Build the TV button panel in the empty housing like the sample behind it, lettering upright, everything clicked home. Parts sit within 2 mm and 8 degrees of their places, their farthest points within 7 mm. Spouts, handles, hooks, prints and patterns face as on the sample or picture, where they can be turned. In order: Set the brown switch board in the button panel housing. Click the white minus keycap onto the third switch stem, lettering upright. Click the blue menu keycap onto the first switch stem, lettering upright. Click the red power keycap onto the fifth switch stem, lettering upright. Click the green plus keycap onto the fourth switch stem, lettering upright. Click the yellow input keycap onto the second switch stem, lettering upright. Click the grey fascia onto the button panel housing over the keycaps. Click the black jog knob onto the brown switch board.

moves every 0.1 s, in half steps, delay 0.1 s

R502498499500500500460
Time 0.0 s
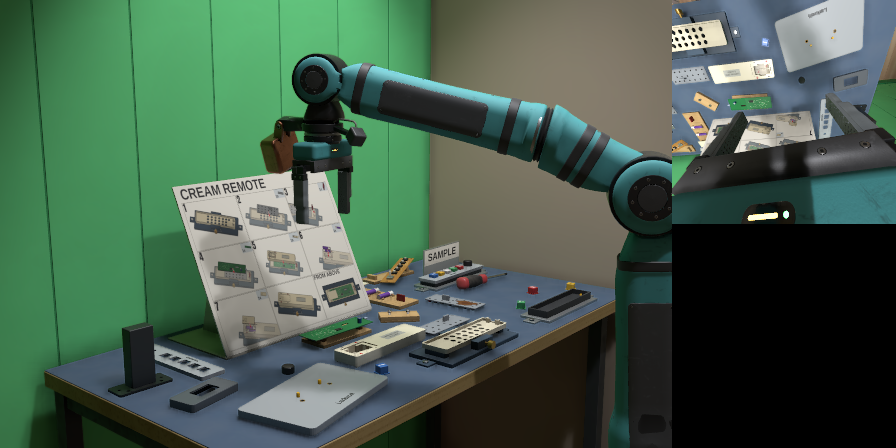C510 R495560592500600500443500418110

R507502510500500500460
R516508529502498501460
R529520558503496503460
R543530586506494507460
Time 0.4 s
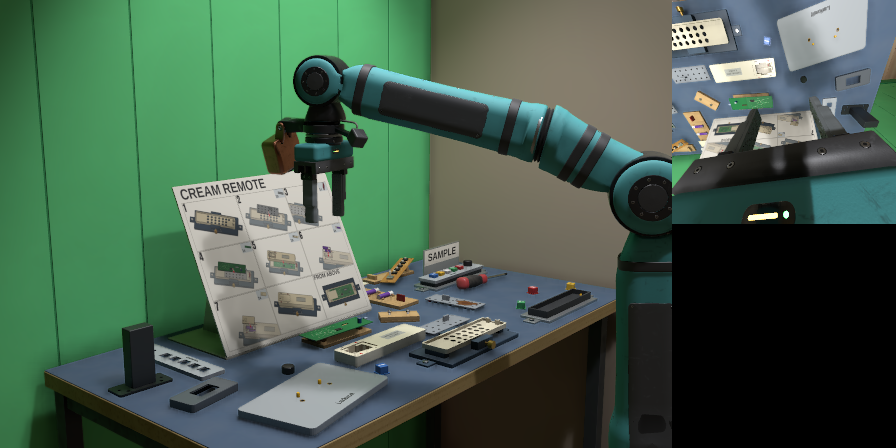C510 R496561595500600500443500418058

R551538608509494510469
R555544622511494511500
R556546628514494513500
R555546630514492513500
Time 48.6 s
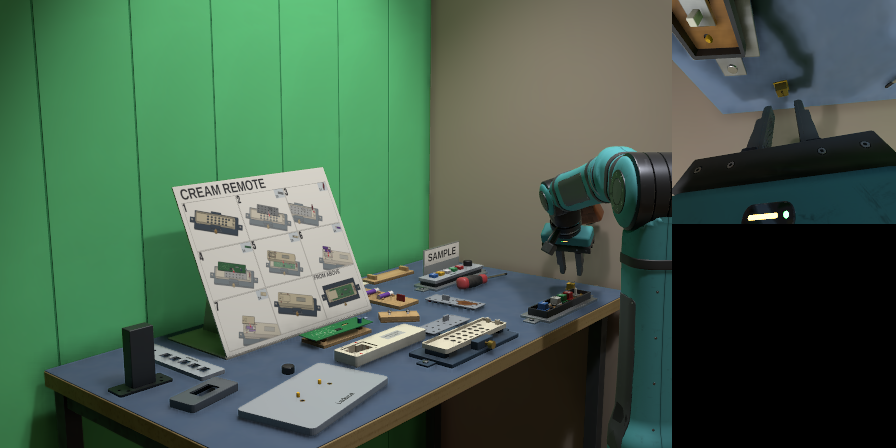C510 R640618723525586544413500549029

R500502500
hold
hold
R501512498
R501526498
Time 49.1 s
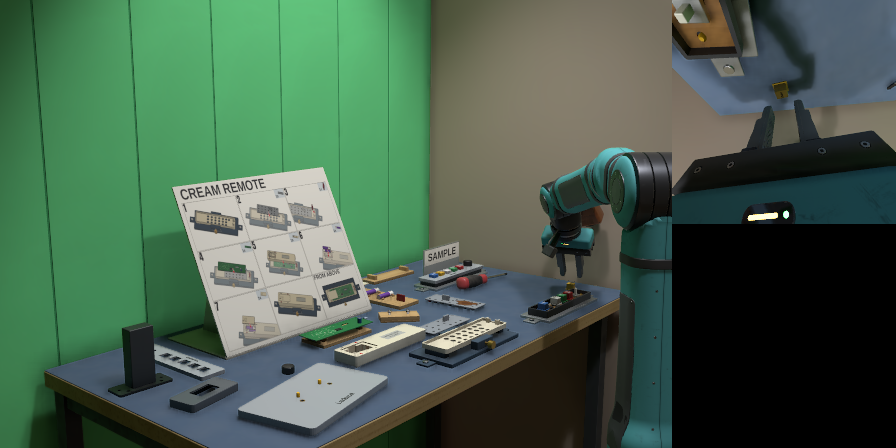C510 R640619723525586544413500549029

R501534498
R499530498
R499518496
hold
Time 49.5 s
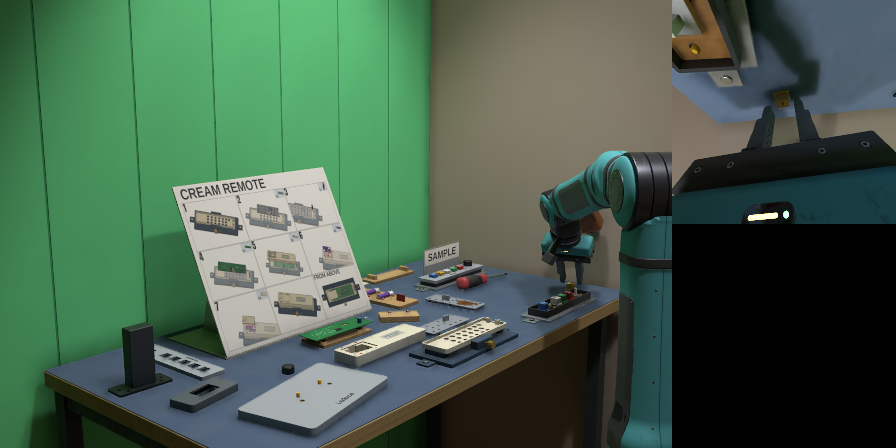C510 R640624723524586544413500549029

hold
R501498498502500499471
hold
hold
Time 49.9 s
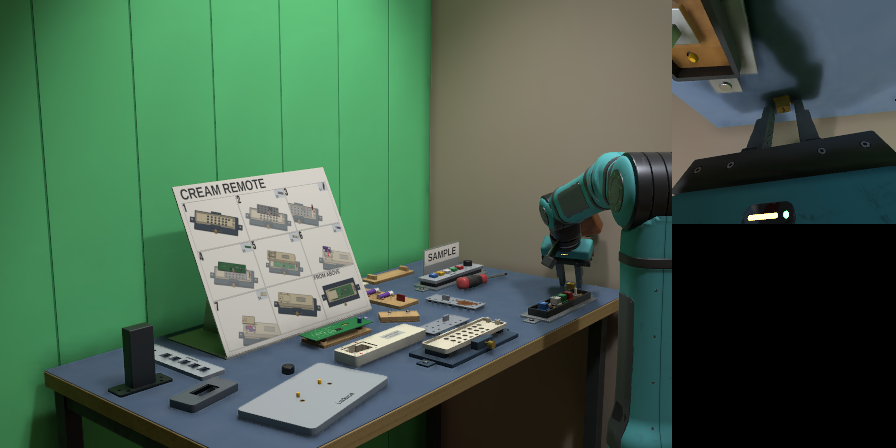C510 R640625723525586544413500549027

R501496498500500500500
R499494498
R499478498
R498460492
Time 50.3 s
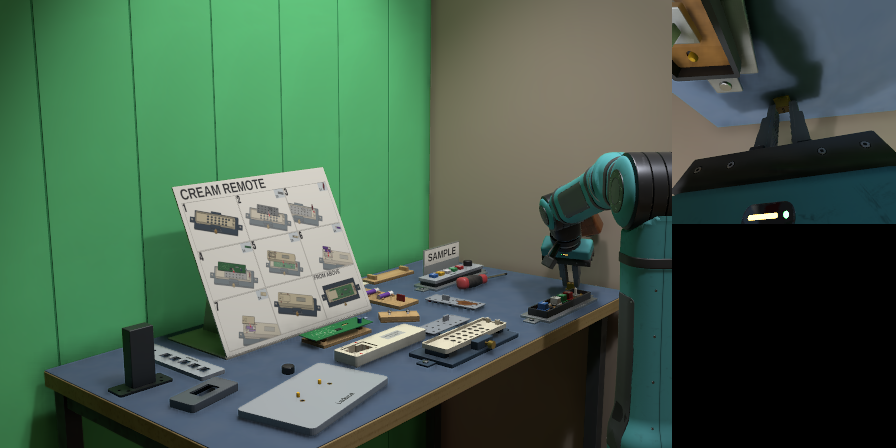C510 R640624723525586544413500549016

R487438468500504500500
R473428439500510500500
R455440407500514500500
R445460385500516500500
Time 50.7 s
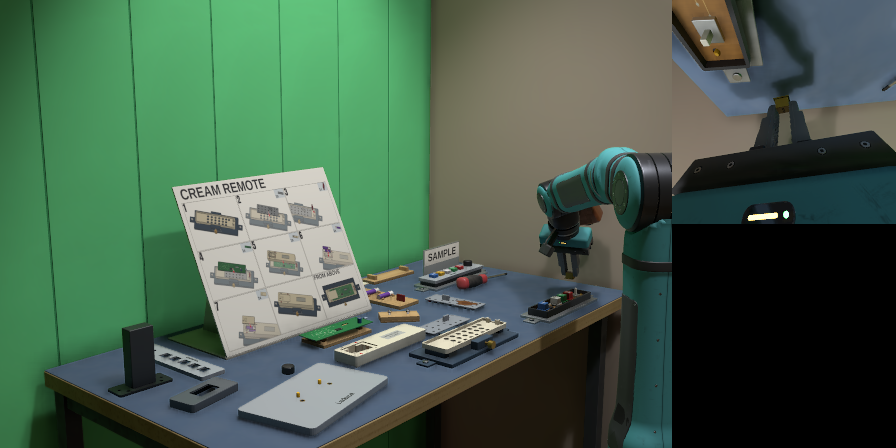C510 R637616718526586544414500551016

R439482372500516500500
R436492368500516500500
R436498368498514501500
R437500370498514501500
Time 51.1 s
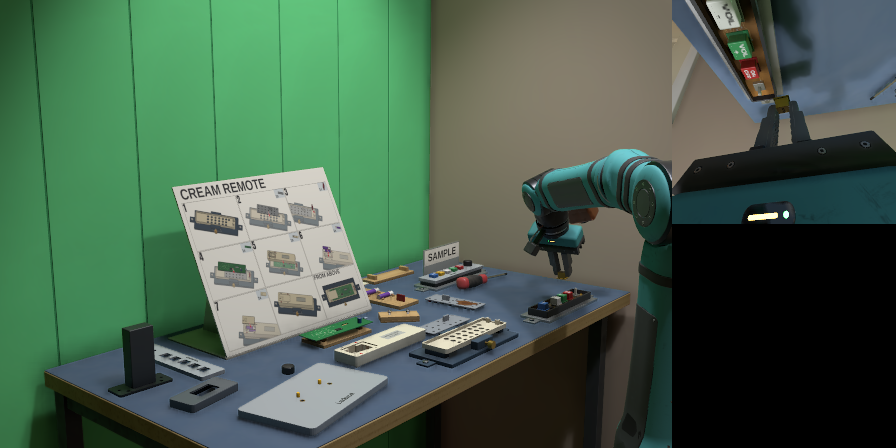C510 R627612697530586542419500559016

R440506374498514501500
R445510385498514501500
R459520412499510502500
R474526443499506502500
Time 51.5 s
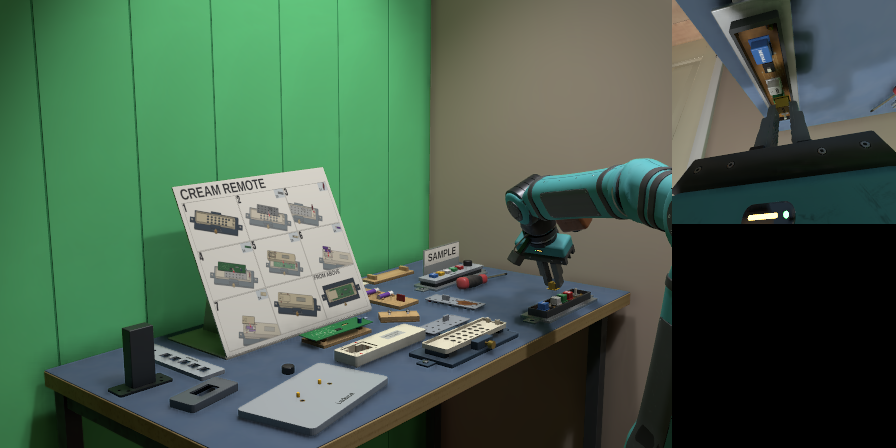C510 R616614676534586539425500566016

R488522472
R495512489
hold
hold
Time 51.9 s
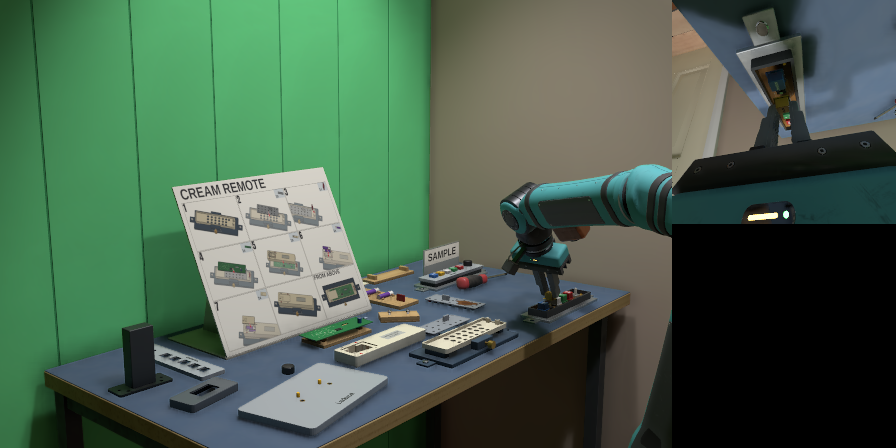C510 R615617672534586538425500567016

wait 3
R502500499
hold
hold
R502506499
R501514498
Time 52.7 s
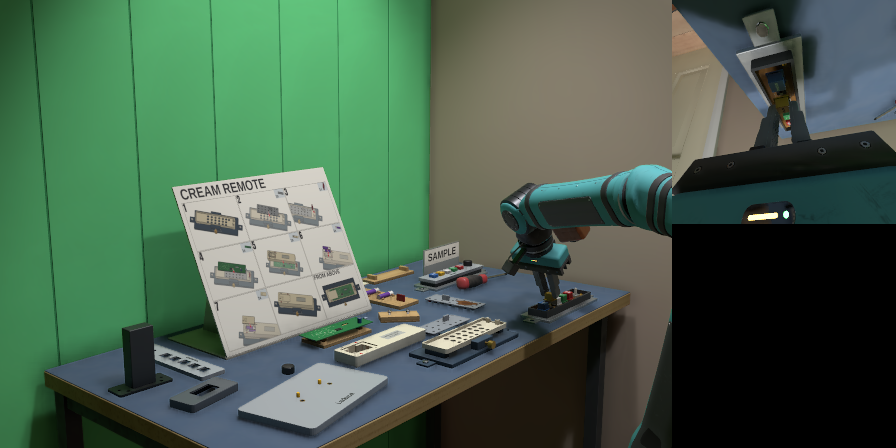C510 R615617673534586538425500567016

R501518498
R499516498
R500516500
R502520501
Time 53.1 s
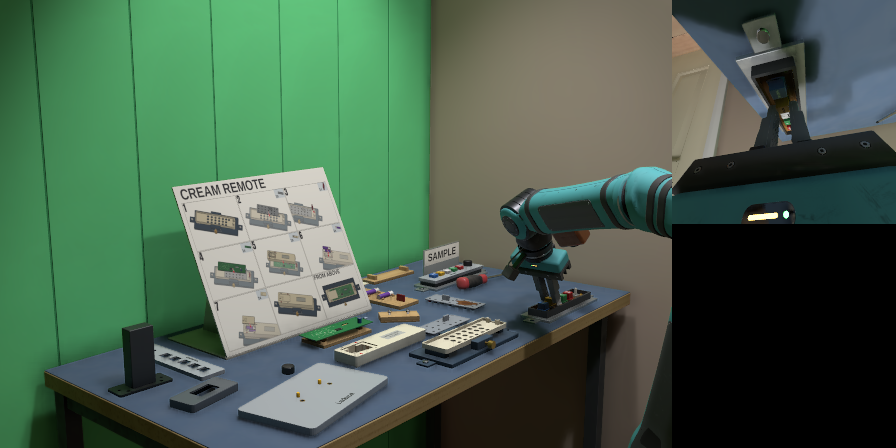C510 R615620672534586538425500567016

R504524501
R504528501
R504530501
hold
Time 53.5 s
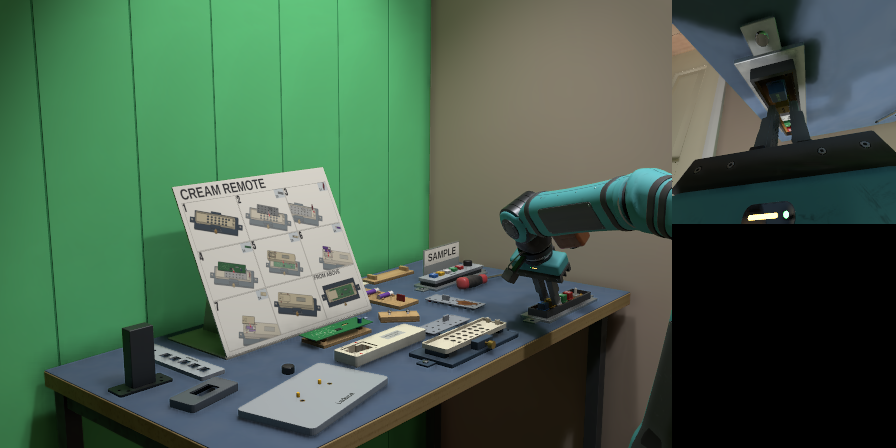C510 R615621673534585540425499566016

R505530503
R505528503496502501500
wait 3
R502514501
R502502499498500501510
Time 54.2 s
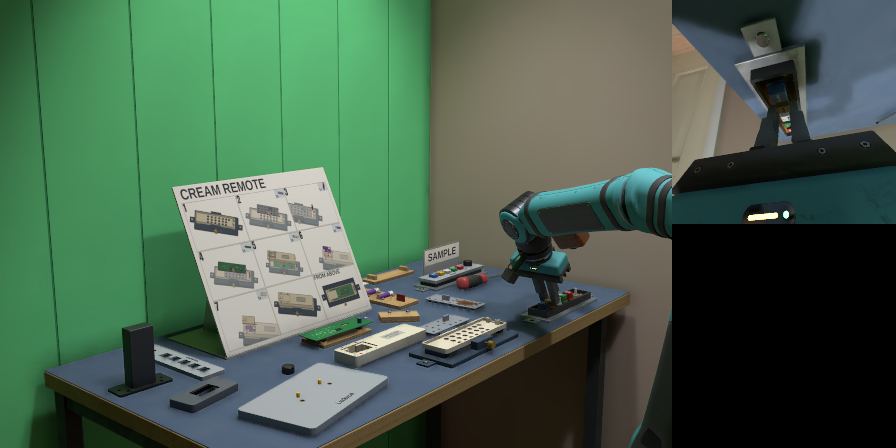C510 R615621672534586539425499567016

R502498499
hold
hold
R501492498
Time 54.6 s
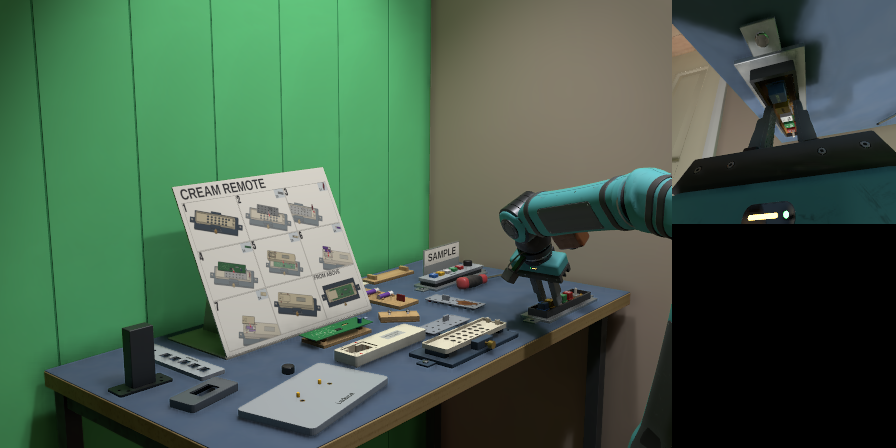C510 R615621673534586538425500567026

R501476498
R501452498500496500538
R499416496499486502500
R496388495497474503500
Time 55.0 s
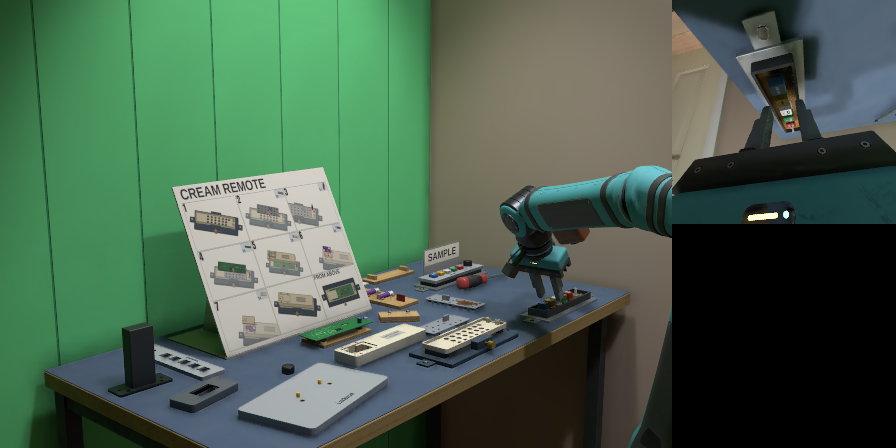C510 R615615673533586538424500565055

R493368490497466503500
R488360487497462503500
R480360479497462503500
R469364471497460503500
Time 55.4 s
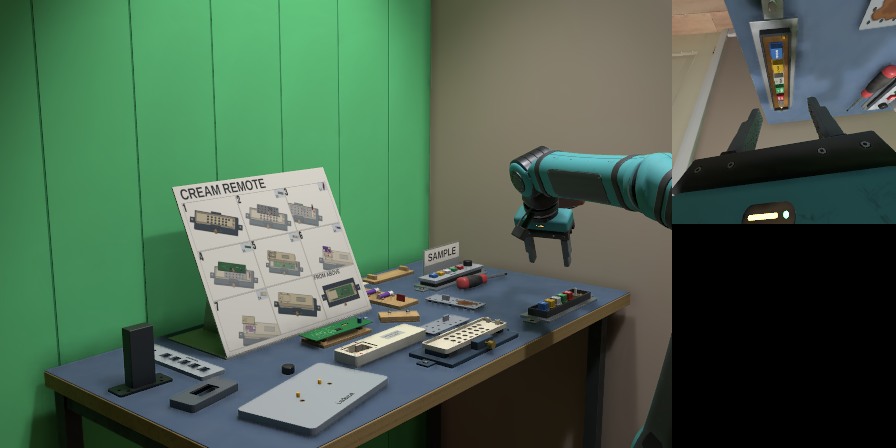C510 R613593671523588542412500548064

R452376455496460501500
R438392441494460502500
R421420425494460502500
R407444414494460502500
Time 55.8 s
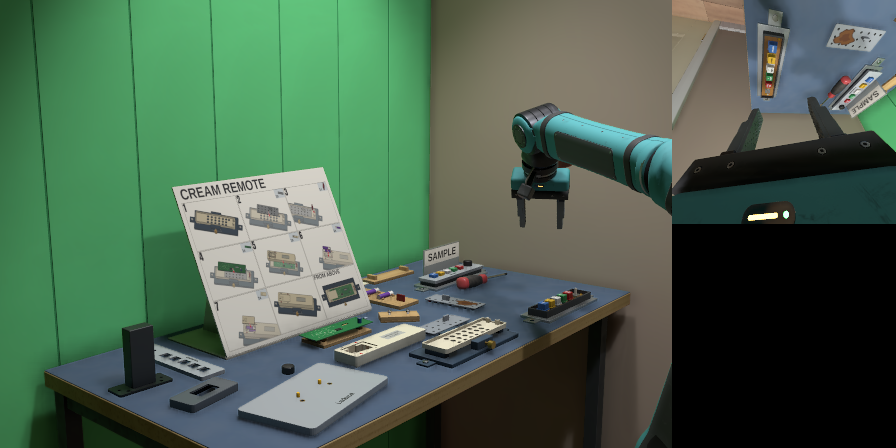C510 R603574662513589544404501527064

R399460408494460502500
R397466406494462502500
R397468406494462502500
R396468404495460504500
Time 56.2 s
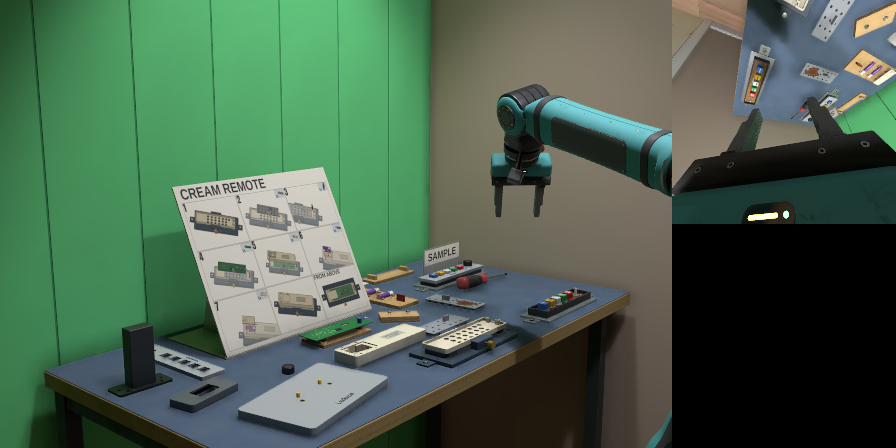C510 R588569649504590543400501508064

R396470404494460502500
R395470405494460502500
R395470405494460500500
R395470405492460500500
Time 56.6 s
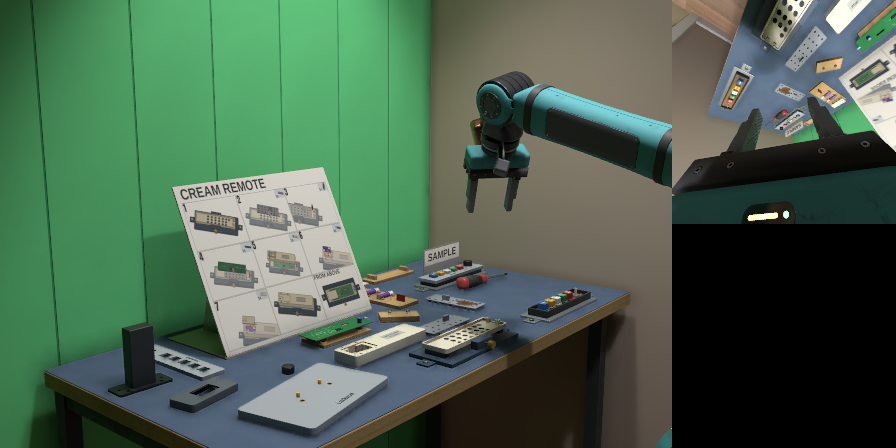C510 R569563632494591540402501482064

R395470405492460500500
R393470405492460500500
R391470408494460500500
R391472408494460500500
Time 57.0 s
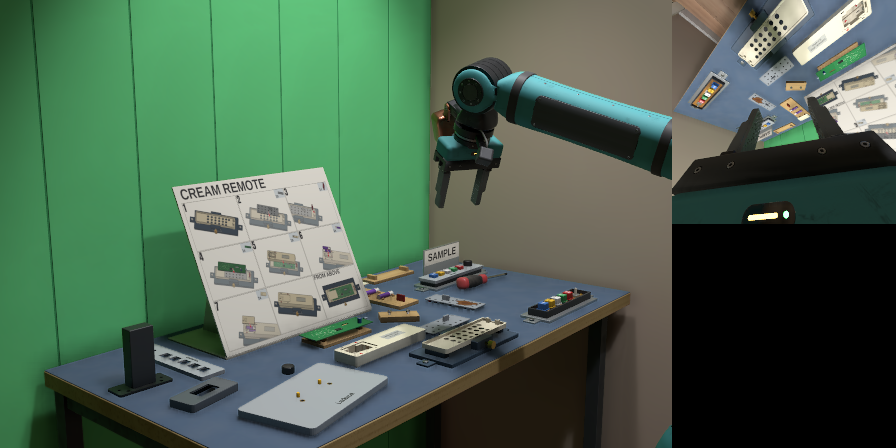C510 R554558618487593535407501463064

R390474410494460500500
R386476411494460500500
R383478414493460498500
R380480419495462497500
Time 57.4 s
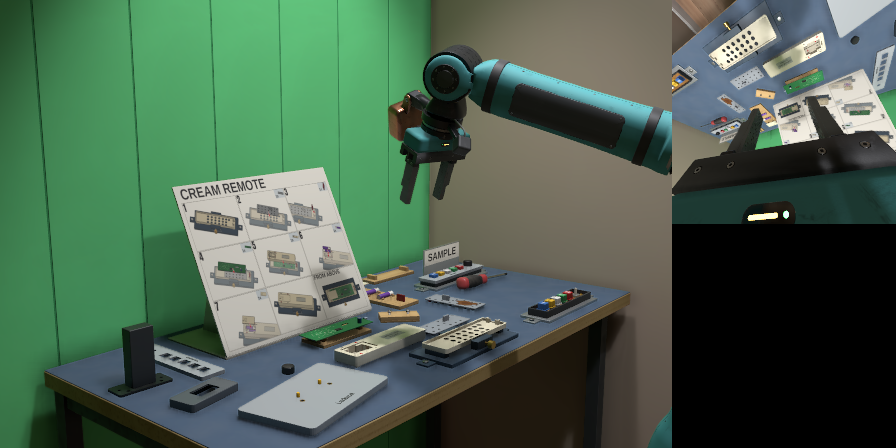C510 R533553602480594528420501440064

R379484424495464497500
R378488428496470499500
R376492435496480499500
R371496440
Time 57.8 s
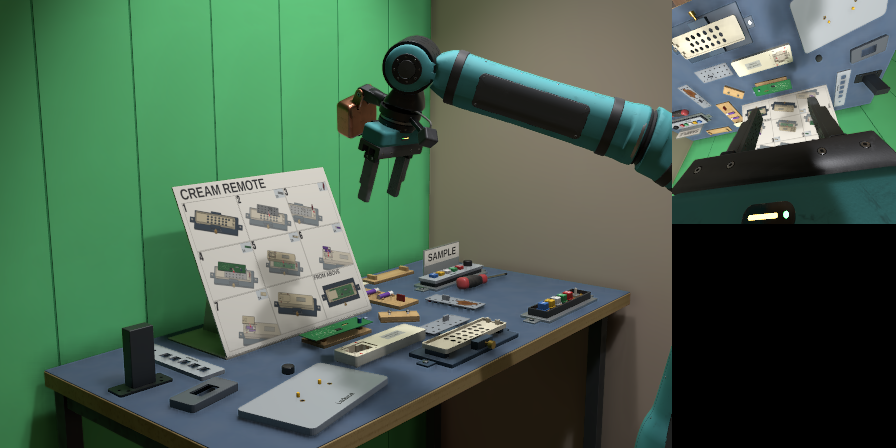C510 R513551591477595522432501427064

R367500448498496501500
R363506455
R362514466
R361520479
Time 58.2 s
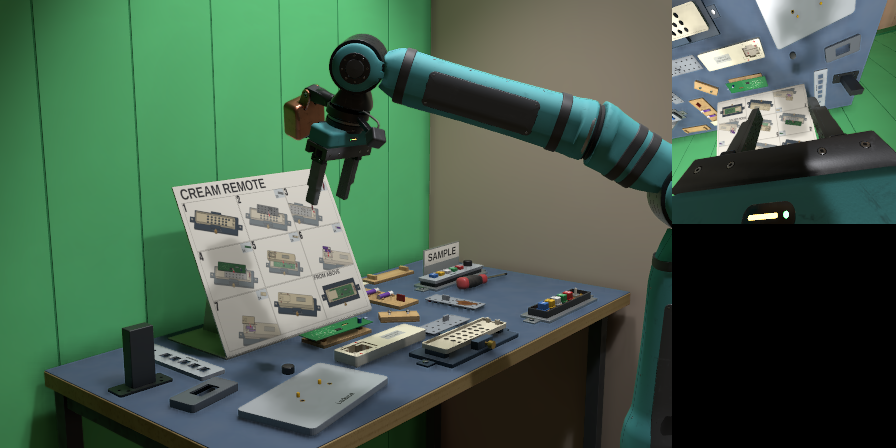C510 R493551584477595521433500425064

R363530494
R366536510
R373544527
R376550539
